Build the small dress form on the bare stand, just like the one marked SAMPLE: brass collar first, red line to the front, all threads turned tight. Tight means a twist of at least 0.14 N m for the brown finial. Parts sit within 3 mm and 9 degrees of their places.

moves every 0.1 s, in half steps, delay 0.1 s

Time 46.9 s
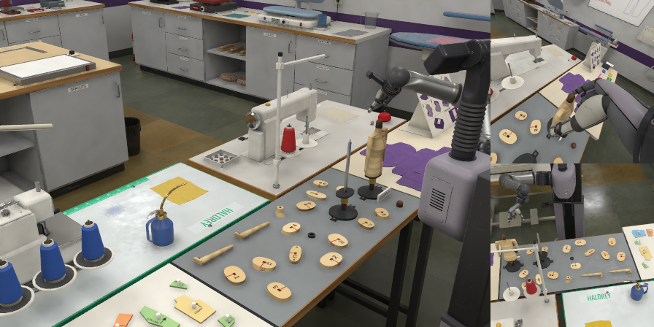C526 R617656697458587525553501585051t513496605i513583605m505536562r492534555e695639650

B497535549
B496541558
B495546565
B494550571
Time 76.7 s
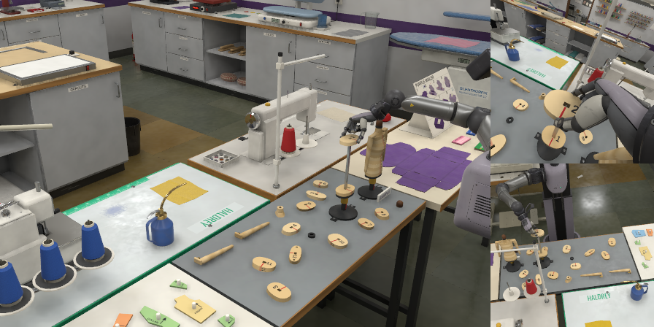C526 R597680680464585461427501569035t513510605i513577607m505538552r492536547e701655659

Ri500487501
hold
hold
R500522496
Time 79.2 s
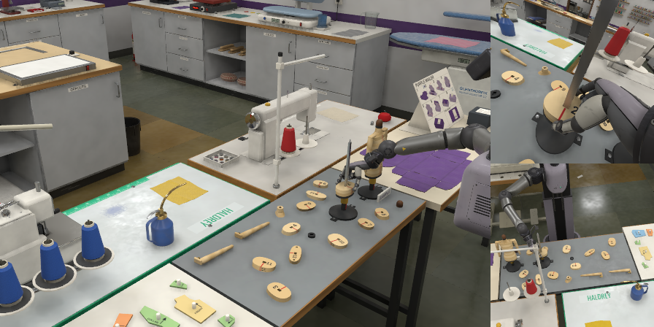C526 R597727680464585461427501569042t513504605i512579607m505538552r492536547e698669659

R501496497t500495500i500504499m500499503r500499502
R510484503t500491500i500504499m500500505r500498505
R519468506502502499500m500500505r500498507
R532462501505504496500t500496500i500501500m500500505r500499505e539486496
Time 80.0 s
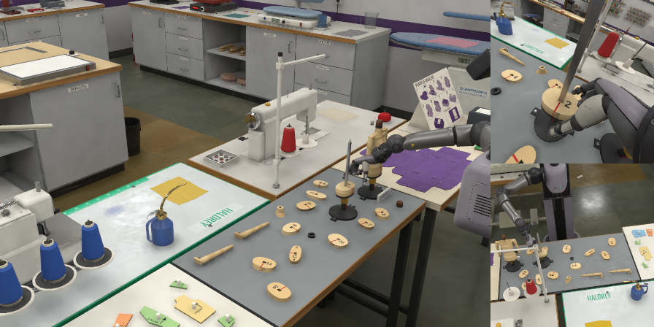C526 R605721679466587465429500570052t513495605i513583606m505537561r492534555e705666658

R525480437508498493500
R487478432509496490500
R456478429509496490500
R428480429511494489500
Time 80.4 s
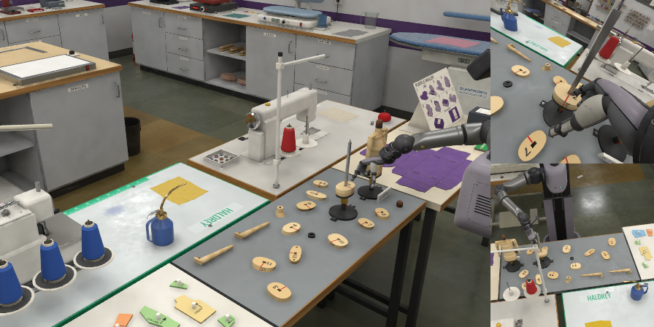C526 R607718668471591470428500570050t513495605i513579607m505537562r492534555e710664657

R415480434511496489500e416500516
R423480442510496492500e421504512
R439482452506498493500
R465488468
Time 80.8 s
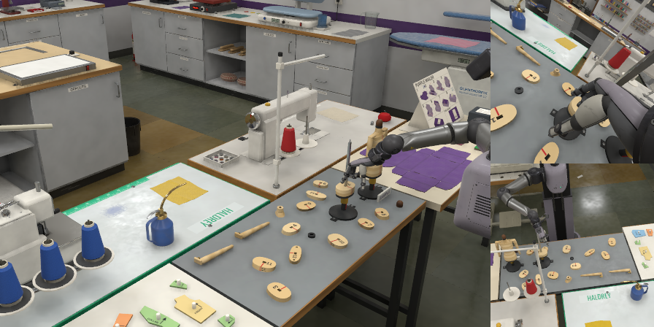C526 R595715659476593474427500568050t513495605i513579607m505537562r492534555e698664659

R482492481502500499500
hold
hold
hold
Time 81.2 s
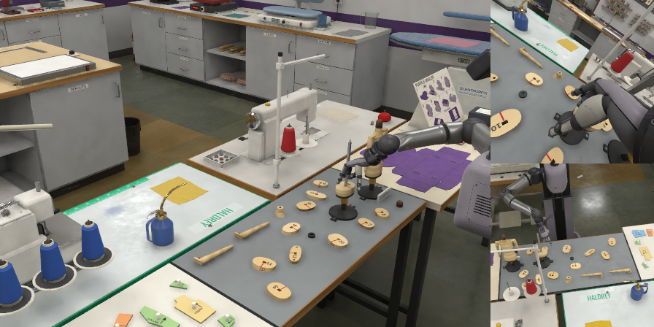C526 R593714657476594474427500568050t513495605i513579607m505537562r492534555e695664659

R499498498
hold
hold
hold
R500500500
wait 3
R499498498
hold
hold
B500500502
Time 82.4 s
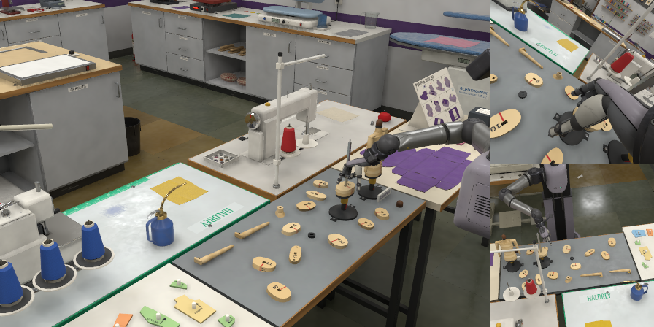C526 R593714657476594474427500568050t513495605i513579607m505537562r492534555e696664659

B501498507
B503496516
B504495525
B506493533
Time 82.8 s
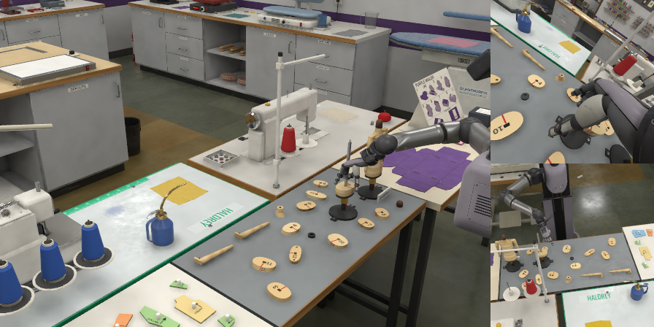C526 R590714656477594474425500566050t513495605i513579607m505537562r492534555e693664661

B507491540
B508490548
B509488555
B511487561
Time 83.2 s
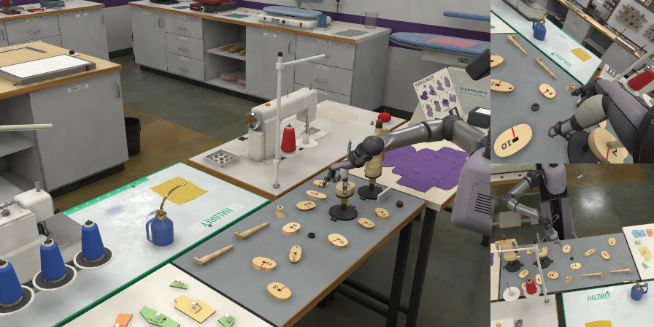C526 R577714649481594471417500556050t513495605i513579607m505537562r492534555e680664666

B512486566
B513485571
B513484576
B514483580
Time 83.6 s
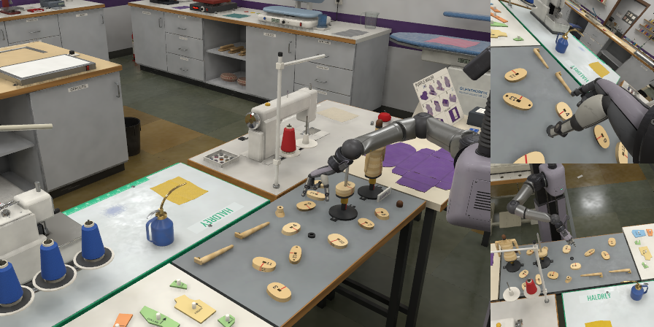C526 R558714634487594468407500538050t513495605i513579607m505537562r492534555e657664672

B515483582
B515483583
B515483584
B515482584
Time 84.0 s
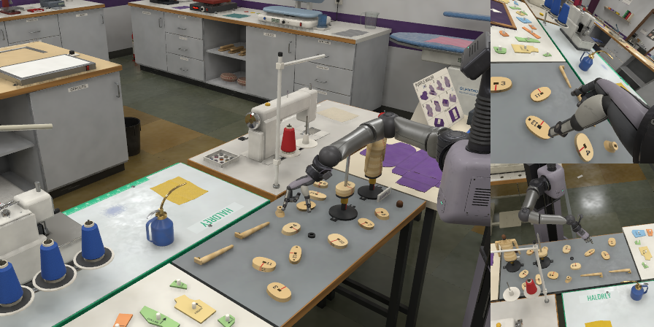C526 R541714612495594465401500514050t513495605i513579607m505537562r492534555e627664673

B515482582
B515483580
B514484578
B513485575
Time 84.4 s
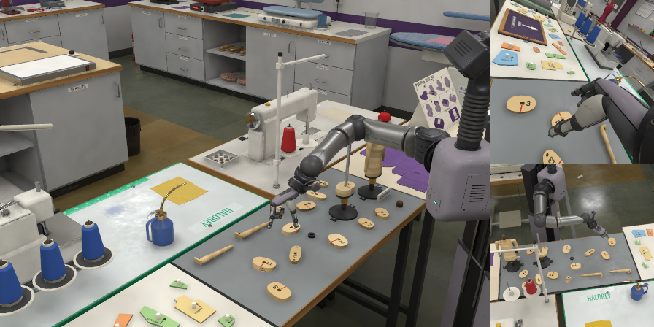C526 R529714587504594465401500490050t513495605i513579607m505537562r492534555e598664667

B512485570
B511486565
B510487559
B509489552
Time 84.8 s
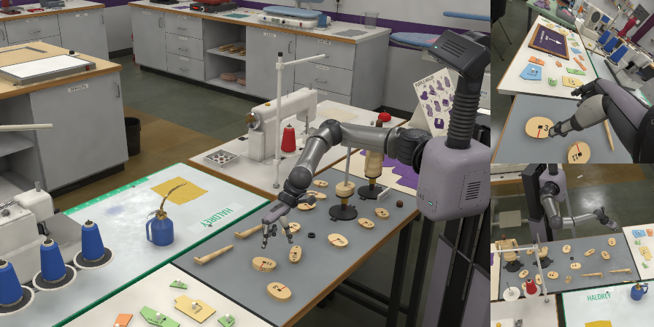C526 R524714564511594467405500469050t513495605i513579607m505537562r492534555e575664656

B508490545
B507492538
B505494530
B504495522
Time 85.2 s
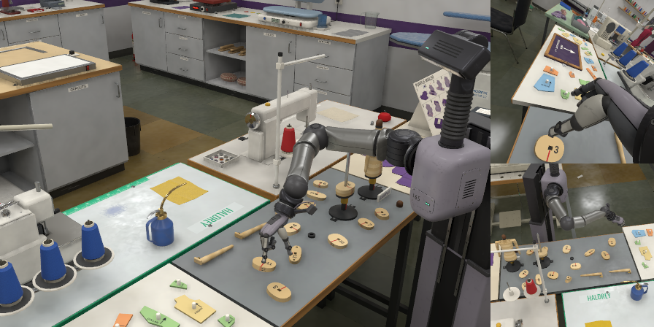C526 R523714549515594469409500457050t513495605i513579607m505537562r492534555e561664646

B502497513
hold
hold
R504500500
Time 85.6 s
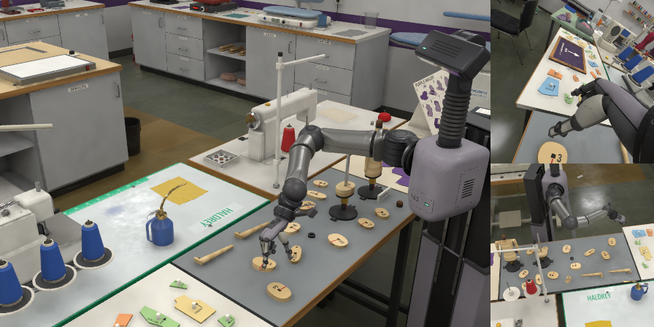C526 R523714545516594469411500455050t513495605i513579607m505537562r492534555e557664642

R504520511497496499500
R503544525497490499500
R505572543495482498500
R508594557494478496500
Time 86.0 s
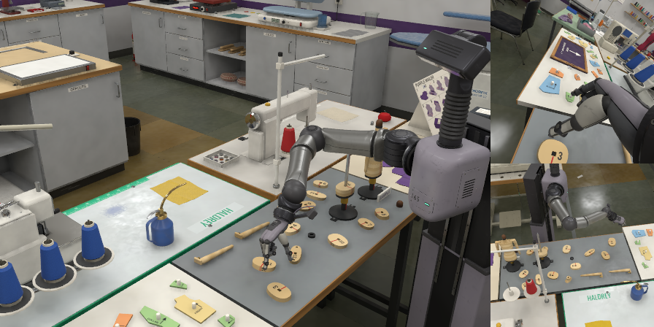C526 R524720548518593468413500451050t513495605i513579607m505537562r492534555e558665645

R513606563492476495500
R516610565492478495500
R514600559494482496500
R512584549495486498500e516524520
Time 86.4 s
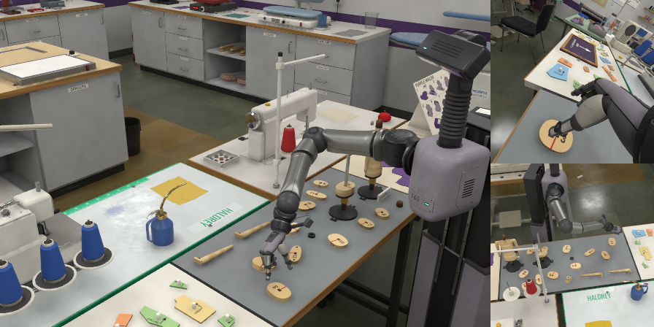C526 R526734557524591467419500441050t513495605i513579607m505537562r492534555e561668650

R507562531
R507546519
R503528507
R503518503
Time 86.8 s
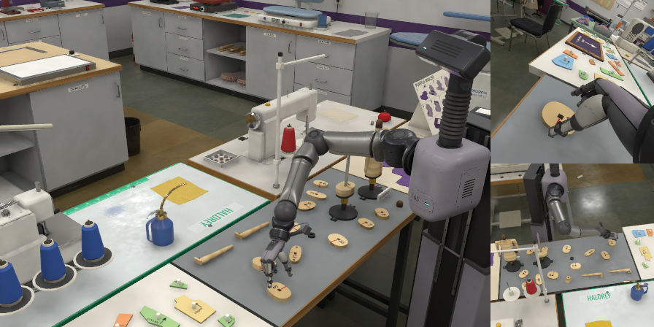C526 R527745562526591467422500438050t513495605i513579607m505537562r492534555e563671652

hold
hold
hold
hold
hold
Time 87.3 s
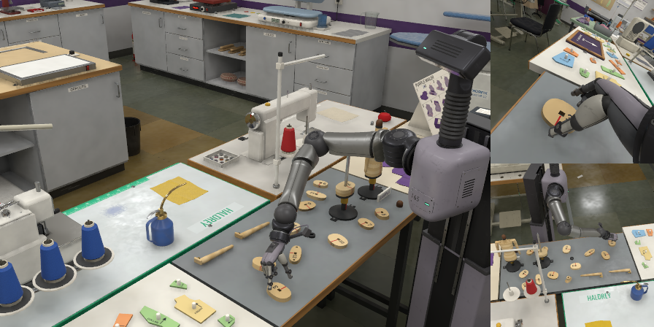C526 R527746563526591467422500437050t513495605i513579607m505537562r492534555e563672651

hold
R501500497
R502500495
hold
hold
R502498499
R502498499
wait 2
R500516500t500503500i500502499
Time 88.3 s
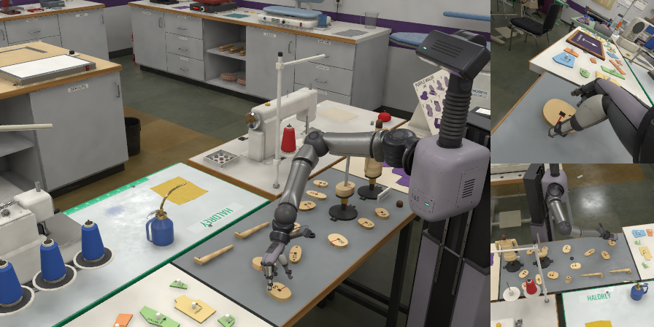C526 R527746562526591467422500437050t513495605i513579607m505537562r492534555e563672651

R501532502i500502499
R501544502i500502499
R503542501t500503500i500503499
R502530499t500503499i500503498
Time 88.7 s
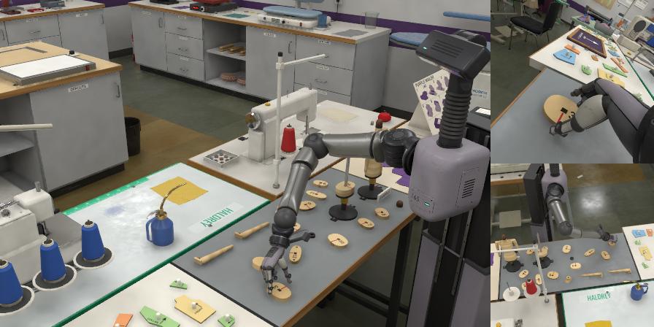C526 R527752563526591467422500437045t513499605i513577607m505537562r492534555e562674649

R502518499t500503500i500506499
Rt500504500i500508498
Rt500505500
hold
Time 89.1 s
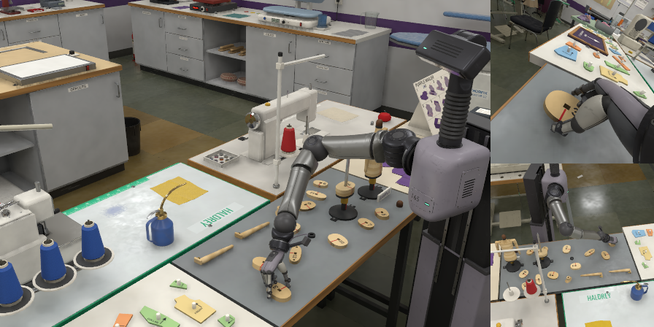C526 R527754563526591467422500437044t513503605i513582606m505537562r492534555e562675648

Rt500503500
Rt500503500
Rt500503500
Rt500503500
Rt500503500
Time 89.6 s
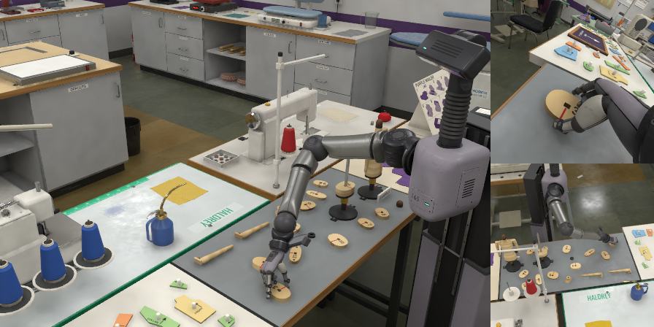C526 R527754563526591467422500437040t513507605i513583606m505537562r492534555e562675648

hold
hold
Rt500498500i500501500
Rt500503500i500495501
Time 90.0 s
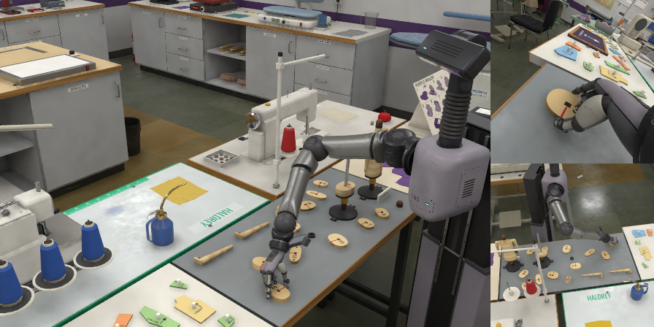C526 R527754563526591467422500437038t513509605i513583606m505537562r492534555e562675648

Rt500501500i500498500
Rt500502500i500498500
Rt500502500i500499499
Ri500497499
Rt500502500
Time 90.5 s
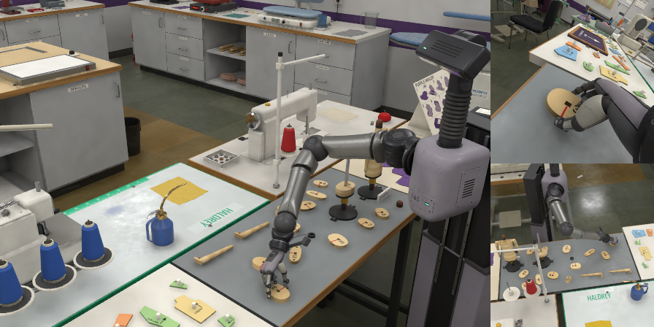C526 R527754563526591467422500437034t513511605i513579605m505537562r492534555e562675648

Ri500497501
Rt500510499i500489502m500500498r500500499
Rt501518497i501480501m500500497r500500497
Rt501520496i501478500
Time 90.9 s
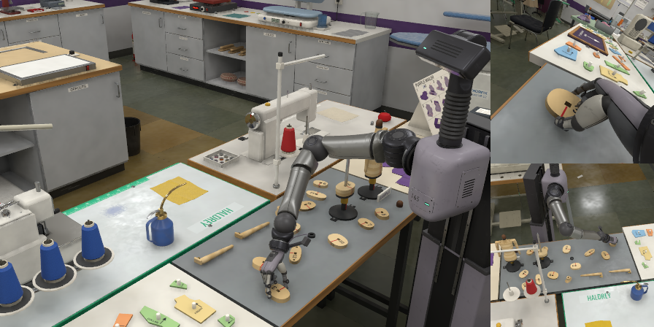C526 R527754563526591467422500437032t513513605i513577606m505537560r492534554e562675648

Rt501520496i501479499m500500497
Rr500500498
Rm500500497r500500498
R501490497r500500498
R498468494
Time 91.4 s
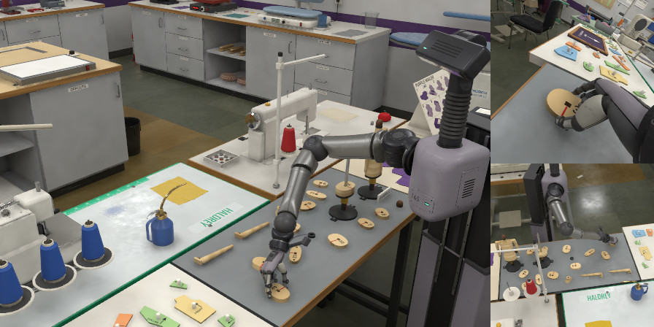C526 R527754563526591467422500437031t513513605i512577606m505537556r492534551e562675648

R493440486500502500500m500500498r500500498
R481410471500504500500
R473388457501504502500e492470496
R465374447503506501500m500501498r500501499
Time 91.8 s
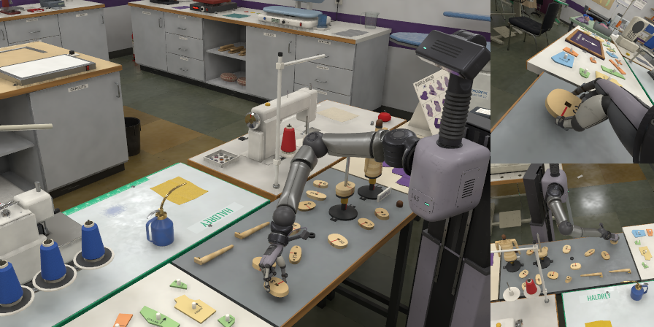C526 R525745560526591467421500438031t513513605i512577606m505537555r492534549e561672649

R464368443503506501500
R464364443503506501500
R464360445501506502500r500501499
R464360445501506502500
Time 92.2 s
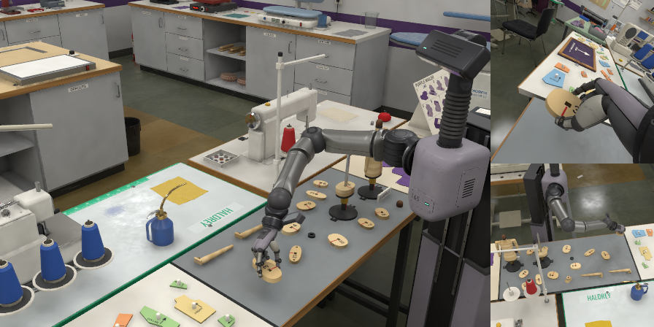C526 R518722551524591467419500441032t513513605i512577606m505538553r492535548e558665645

R466362444503508501500
R469366445503508501500e479460450
R471376451503508503500
R477398462
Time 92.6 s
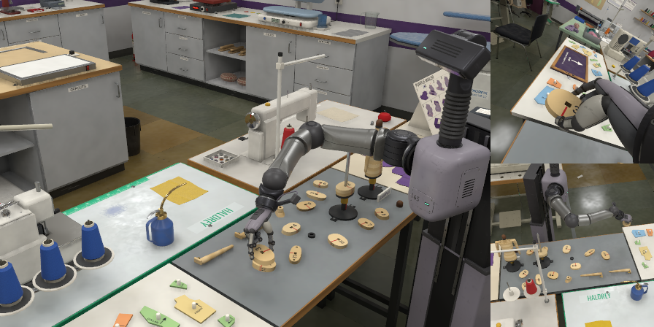C526 R513704543522592467417500444032t513513605i512577606m505538553r492536547e556660640

R485426471501504502500
R492456484
hold
R500490496
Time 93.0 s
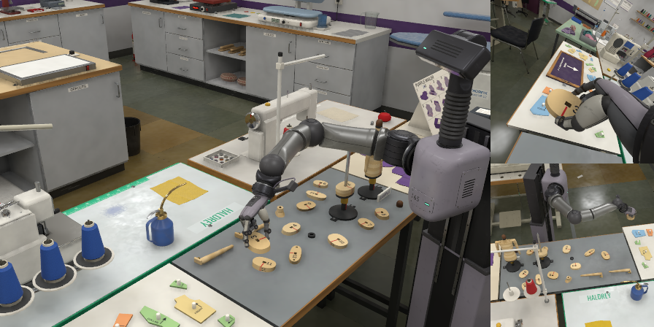C526 R510693539521592467416500446032t513513605i512577606m505538553r492536547e554655634

hold
hold
hold
hold
B499500495
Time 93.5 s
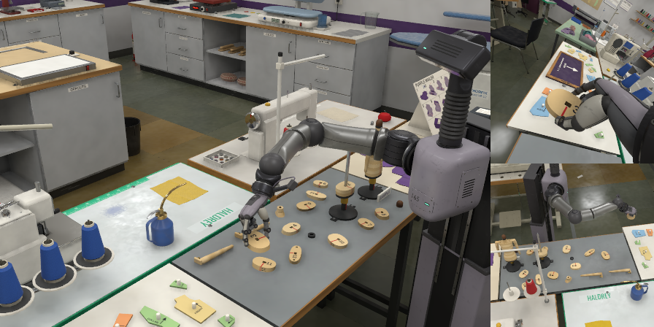C526 R510692539521592467416500446032t513513605i512577606m505538553r492536547e554655634

B497500486
R503498501 B496501477
B494501469
B492501461
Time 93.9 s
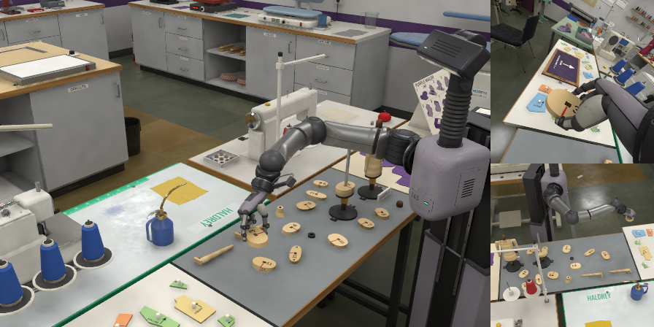C526 R509692546519592466413500450032t513513605i512577606m505538553r492536547e556655638

B491501453
B490502446
B489502440
B487502435
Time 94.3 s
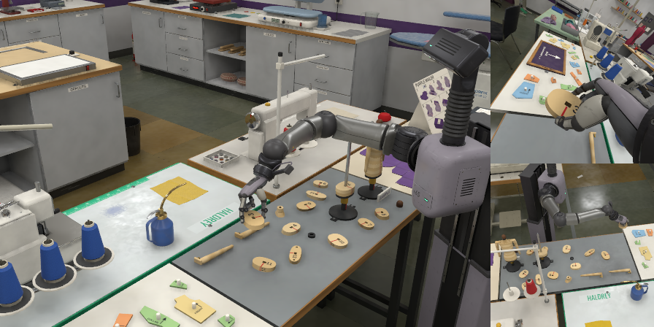C526 R509692573513592463406500466032t513513605i512577606m505538553r492536547e572655656

B486502430
B485502425
B485503421
B485503418
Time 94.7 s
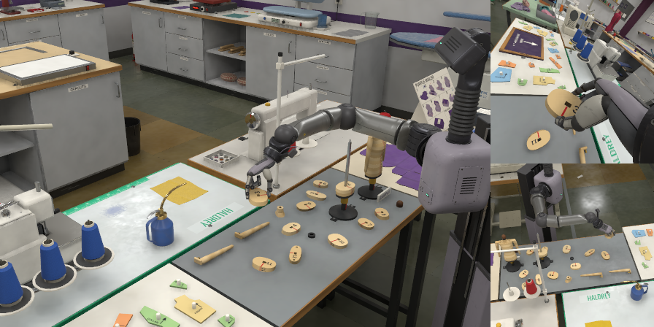C526 R515692608505592461401500487032t513513605i512577606m505538553r492536547e595655675

B484503417
B484503416
B484503416
B484503417
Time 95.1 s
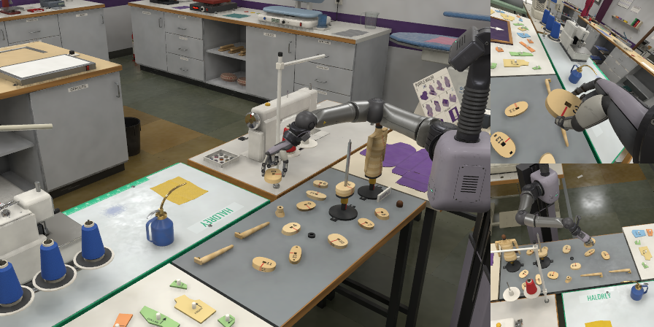C526 R531692644495592461401500512032t513513605i512577606m505538553r492536547e625655689

B484503419
B485503421
B486502425
B487502429
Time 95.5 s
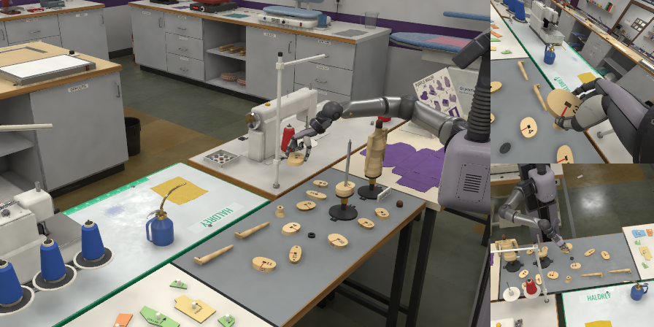C526 R551692669487592463405500532032t513513605i512577606m505538553r492536547e649655694

B487502434
B488502440
B490502446
B491502453
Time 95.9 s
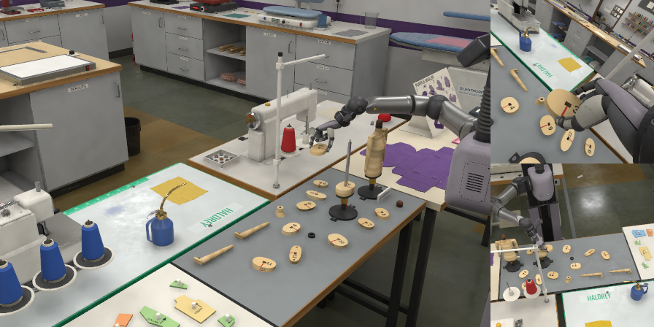C526 R577692691480592467414500551032t513513605i512577606m505538553r492536547e681655694

B492501461
B494501469
B496501476
B497500485
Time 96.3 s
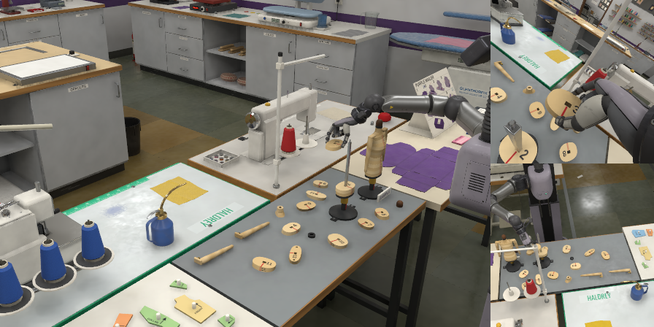C526 R590692699476592469420500560032t513513605i512577606m505538553r492536547e694655692

B499500493
hold
hold
hold
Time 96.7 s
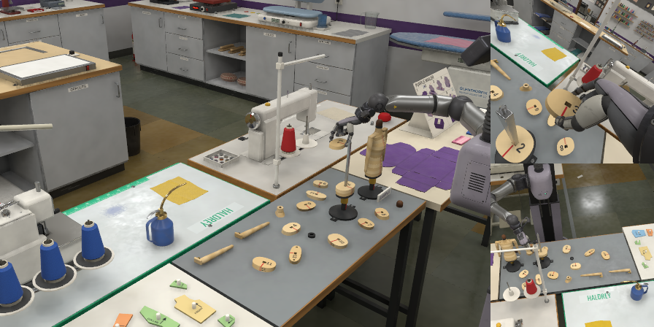C526 R591692700476592469421500561032t513513605i512577606m505538553r492536547e695655692

hold
hold
R506480487500502500500
R512458474498504501500
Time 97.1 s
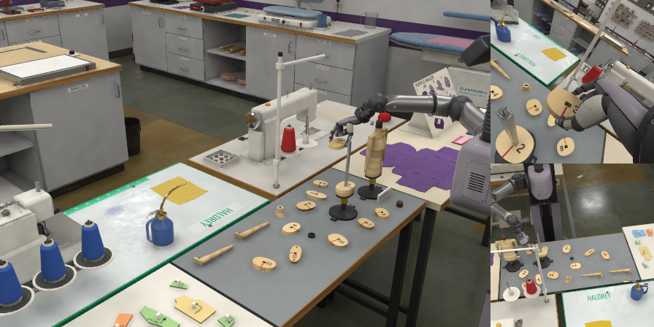C526 R591692700476592469421500561032t513513605i512577606m505538553r492536547e695655692

R518428461497506503500
R521408454495508504500
R521408447495510504500
R516422441
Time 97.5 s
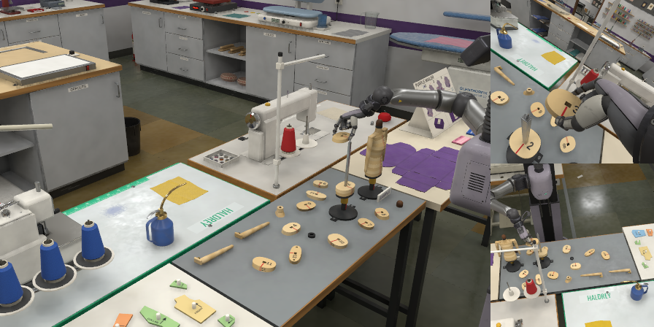C526 R593682695473591468423500563032t513513605i512577606m505538553r492536547e698652691

R514448430498506501500
R512472425
R510494436
R506508453
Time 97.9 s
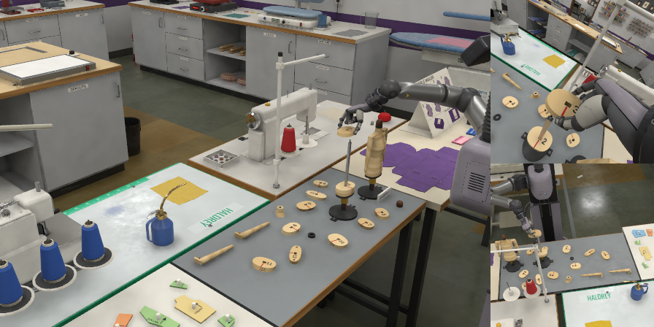C526 R596674685472591468425500566032t513513605i512577606m505538553r492536547e700647691

R503512473
R501512485
hold
hold
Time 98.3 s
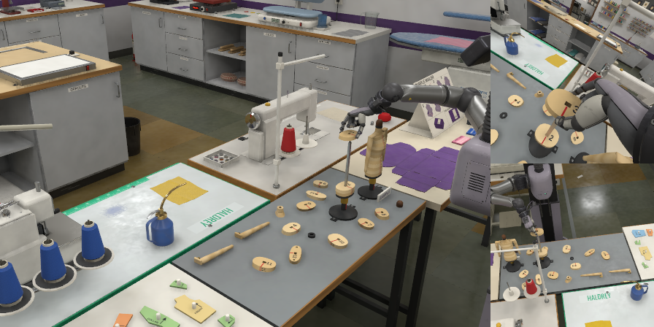C526 R596675680472590468425500566032t513513605i512577606m505538553r492536547e701647691

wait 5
R501500497
hold
hold
hold
hold
R502500495502502499500
R504504494503502497500
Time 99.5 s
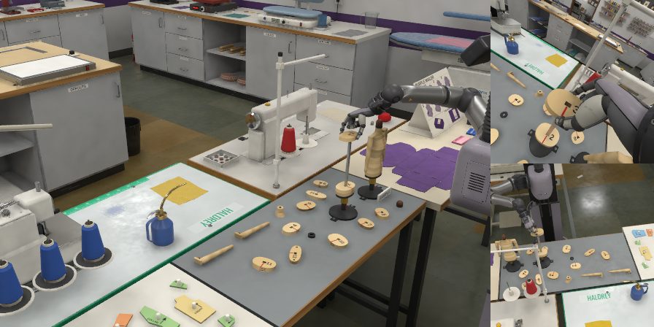C526 R596676680472591468425500566032t513513605i512577606m505538553r492536547e701647691

R505508492
R504512492
R502514495
R501514497
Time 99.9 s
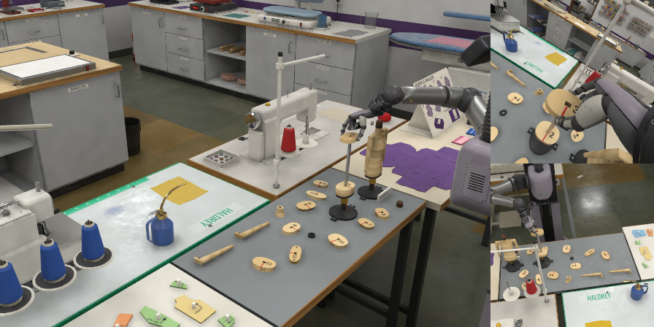C526 R597677679473591469425500567032t513513605i512577606m505538553r492536547e701647691

R499514498
R499514498
R499512496
R499508498
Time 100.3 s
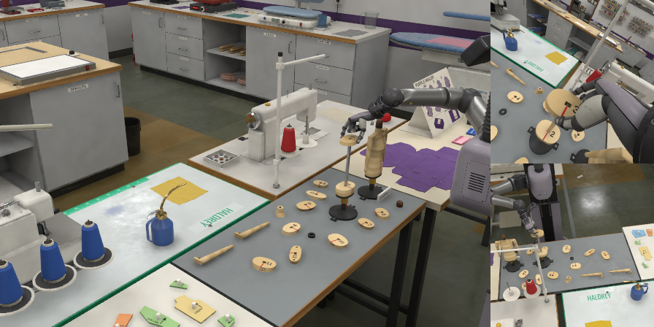C526 R597680679473591469425500567032t513513605i512577606m505538553r492536547e701648691

hold
hold
hold
R499520498
